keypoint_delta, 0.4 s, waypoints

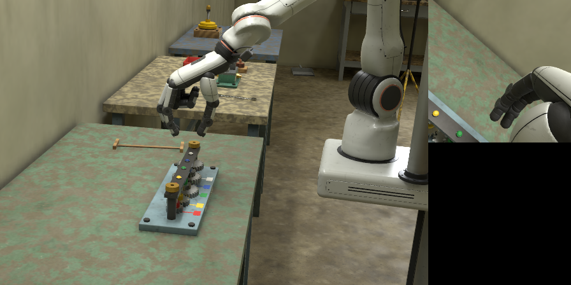R -42 455 1449, -2 100 -2, -100 -2 -2, 42, tips 22 35 176, 34 98 178, 9 98 177, -14 57 94, -31 56 84. Base. Camera 628, 2 32 95, 100 -5 0

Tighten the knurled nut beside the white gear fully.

R511524609490500523508500481t500500500i500500500m500500500r500500500l501500500 B500500500
